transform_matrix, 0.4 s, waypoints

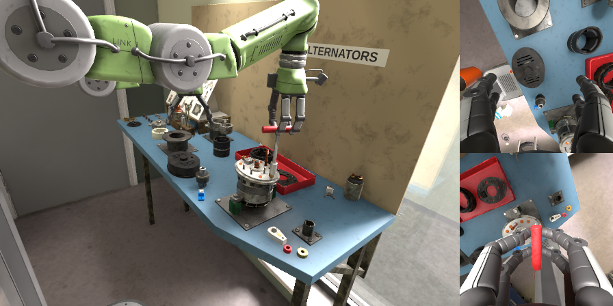R 542 -166 275, 0 -1 -100, -40 -91 0, 10, tips 19 -13 145, 18 14 145, -18 13 145, -18 -13 145. L 480 226 194, 0 0 -100, 94 -34 0, 126, tips 18 73 147, 18 -74 147, -18 -74 147, -18 74 147. Base. Camera 64 -592 500, 54 73 -43, 82 -58 4
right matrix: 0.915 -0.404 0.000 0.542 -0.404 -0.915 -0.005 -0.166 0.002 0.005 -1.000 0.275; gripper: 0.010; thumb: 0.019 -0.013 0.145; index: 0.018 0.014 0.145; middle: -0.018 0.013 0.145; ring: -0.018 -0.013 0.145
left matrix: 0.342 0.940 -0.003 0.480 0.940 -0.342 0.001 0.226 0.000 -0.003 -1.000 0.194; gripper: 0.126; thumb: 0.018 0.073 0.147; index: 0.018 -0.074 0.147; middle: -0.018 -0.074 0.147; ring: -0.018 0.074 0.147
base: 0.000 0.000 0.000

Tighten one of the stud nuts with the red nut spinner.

right matrix: 0.949 -0.316 0.002 0.541 -0.316 -0.949 -0.010 -0.164 0.005 0.009 -1.000 0.273; gripper: 0.000; thumb: 0.019 0.016 0.128; index: 0.019 -0.029 0.115; middle: -0.017 -0.027 0.118; ring: -0.017 0.027 0.119
left thumb: 0.018 0.074 0.147; middle: -0.018 -0.073 0.147
